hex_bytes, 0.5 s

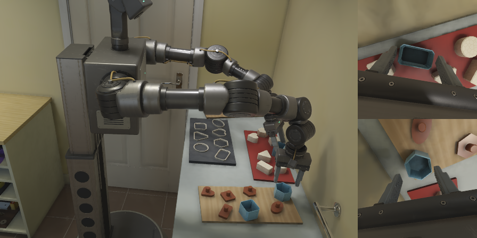R 427 706 853, 0 100 0, -98 0 21, 65. L 490 728 1130, 37 90 -24, -55 1 -83, 79. Base. Camera 1647, 2 48 88, 100 -5 0

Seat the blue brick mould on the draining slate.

8008008008008008006907BF7FE87E800800800482800800800
